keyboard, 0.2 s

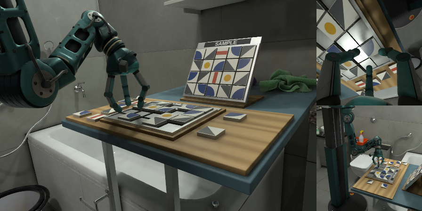R -100 145 634, 5 100 4, -95 4 31, 53, tips 0 -35 152, 30 17 152, -30 18 152. Base. Camera 211, -2 24 97, 100 8 0

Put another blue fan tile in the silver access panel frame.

> a4 r10 w15 i4 e4 l5
